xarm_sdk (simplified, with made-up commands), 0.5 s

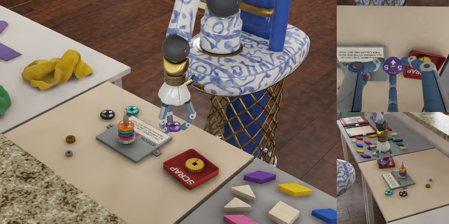R 440 122 86, 1 0 -100, 49 87 1, 42, tips 0 -28 146, 25 14 146, -26 15 146. Base. Camera 1387 925 980, -62 -54 -56, -66 75 2
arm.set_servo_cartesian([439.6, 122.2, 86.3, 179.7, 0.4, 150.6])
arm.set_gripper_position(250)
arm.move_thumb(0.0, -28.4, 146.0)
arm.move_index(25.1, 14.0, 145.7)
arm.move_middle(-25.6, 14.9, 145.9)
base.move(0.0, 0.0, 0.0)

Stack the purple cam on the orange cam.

arm.set_servo_cartesian([498.0, 41.3, 146.1, 179.5, 0.4, 151.9])
arm.set_gripper_position(160)
arm.move_thumb(0.0, -13.2, 140.4)
arm.move_index(6.2, 4.0, 137.6)
arm.move_middle(-5.5, 3.3, 136.6)
base.move(-0.1, 0.0, 0.0)
